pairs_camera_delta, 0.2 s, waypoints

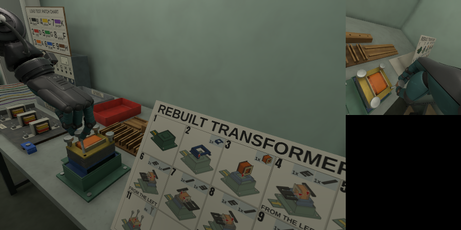R -218 38 409, -8 91 41, 99 12 -8, 14, tips 15 31 122, 23 60 122, 7 59 123, -7 29 64, -17 31 56. Base. Camera 402, 8 -90 -42

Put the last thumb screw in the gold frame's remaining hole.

position x=+2 y=+2 z=+1 rotation rx=+0.1 ry=-0.4 rz=+1.0 grip=-14 thumb thumb_x=+0 thumb_y=+13 thumb_z=-4 index index_x=-1 index_y=-4 index_z=-1 middle middle_x=+0 middle_y=-7 middle_z=-3 ring ring_x=+0 ring_y=+0 ring_z=-1 little little_x=+0 little_y=+0 little_z=+1 | base forward=+0 left=+0 turn_left=+0.0
